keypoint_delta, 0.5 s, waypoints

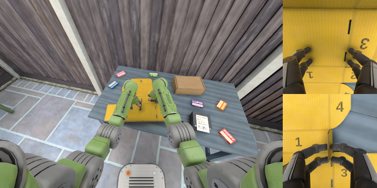R 111 729 514, -1 97 26, 100 0 2, 2, tips 18 -9 131, 18 9 131, -18 9 130, -18 -8 130. L -67 756 453, 1 100 1, -100 1 0, 98, tips 19 56 147, 18 -58 146, -18 -57 147, -18 59 146. Base. Head 0 52. Camera 1552, 0 79 62, 100 0 0

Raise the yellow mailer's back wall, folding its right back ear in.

R491500471509492523500493519t500513491i500480485m500481486r500519486 L500515497493500497502502497t500501500i500501501m500499500r500498500 B500500500
